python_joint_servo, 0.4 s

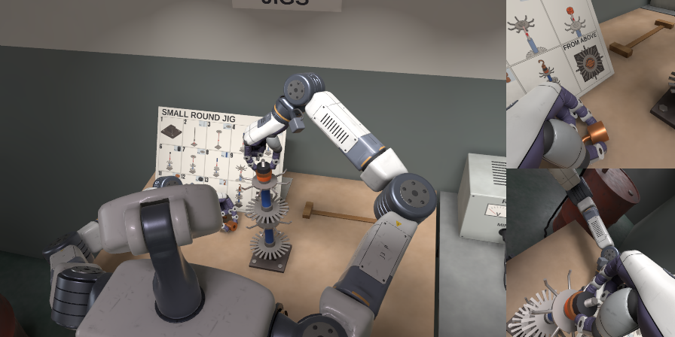R joints 99 20 -69 77 118 -88 -40, 518 5 333, 0 -1 -100, -25 97 -1, 17, tips 14 23 124, 15 66 126, 6 43 74, -10 40 66, -21 39 59. L joints 48 43 -51 83 92 -53 5, 600 152 18, -24 -52 -82, -90 43 -1, 12, tips 16 -27 124, 16 -64 126, 7 -45 63, -10 -43 56, -22 -42 51. Torso joints 632. Base. Camera -361 -301 1075, 73 27 -63, 29 -95 -8
right.servo_j([1.728, 0.358, -1.203, 1.337, 2.068, -1.542, -0.706])
right.gripper.move(0.017)
right.move_thumb(0.014, 0.023, 0.124)
right.move_index(0.015, 0.066, 0.126)
right.move_middle(0.006, 0.043, 0.074)
right.move_ring(-0.010, 0.040, 0.066)
right.move_little(-0.021, 0.039, 0.059)
left.servo_j([0.829, 0.758, -0.898, 1.451, 1.602, -0.918, 0.084])
left.gripper.move(0.012)
left.move_thumb(0.016, -0.027, 0.124)
left.move_index(0.016, -0.064, 0.126)
left.move_middle(0.007, -0.045, 0.063)
left.move_ring(-0.010, -0.043, 0.056)
left.move_little(-0.022, -0.042, 0.051)
torso.move(0.632)
base.move(0.000, 0.000, 0.000)

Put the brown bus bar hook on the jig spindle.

right.servo_j([1.820, 0.492, -1.318, 1.608, 1.847, -1.282, -0.044])
right.gripper.move(0.001)
right.move_thumb(0.018, 0.051, 0.115)
right.move_index(0.019, 0.041, 0.116)
right.move_middle(0.006, 0.043, 0.069)
right.move_ring(-0.010, 0.040, 0.061)
right.move_little(-0.020, 0.040, 0.055)
left.servo_j([0.830, 0.759, -0.897, 1.451, 1.604, -0.920, 0.084])
left.gripper.move(0.000)
left.move_thumb(0.017, -0.045, 0.119)
left.move_index(0.018, -0.047, 0.120)
left.move_ring(-0.010, -0.043, 0.055)
left.move_little(-0.021, -0.042, 0.051)
